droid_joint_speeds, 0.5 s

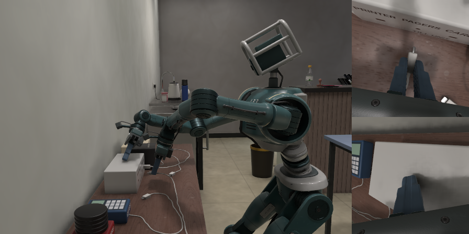R joints 67 3 -42 52 65 -71 13, 655 37 911, 29 62 -73, 39 -77 -50, 0. L joints 105 19 -118 94 -98 61 -101, 530 63 859, 35 0 -94, 1 -100 0, 11. Torso joints 320. Base. Camera 404 1290 1269, 3 -99 -15, -100 -2 -2

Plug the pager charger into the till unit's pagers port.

[0.00, 0.00, 0.00, 0.00, 0.00, 0.00, 0.00, 1.00, -0.08, -0.06, 0.02, -0.23, 0.06, -0.02, -0.18, 1.00, 0.000, 0.000, 0.000, 0.000]
